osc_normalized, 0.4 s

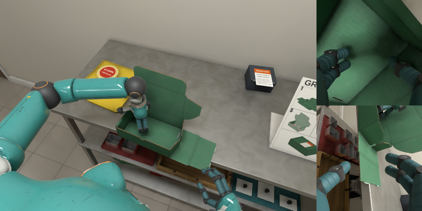R 309 -227 913, 63 74 -25, 44 -7 90, 56, tips 0 -40 146, 12 34 146, -12 34 146. L 463 74 898, 9 1 -100, 85 52 8, 62, tips 0 40 145, 12 -39 146, -12 -39 147. Base. Camera 25 -158 1633, 58 21 -79, 34 -94 0

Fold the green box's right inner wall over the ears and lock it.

[-0.019, -0.055, -0.371, -0.241, -0.280, -0.148, 0.01, 0.000, -0.024, 0.001, 0.000, 0.041, 0.001, 0.000, 0.042, 0.001, -0.009, -0.002, -0.113, -0.031, 0.111, 0.062, 0.02, 0.000, 0.000, 0.000, 0.000, 0.000, 0.000, 0.000, 0.000, 0.000, 0.000, 0.000, 0.000]
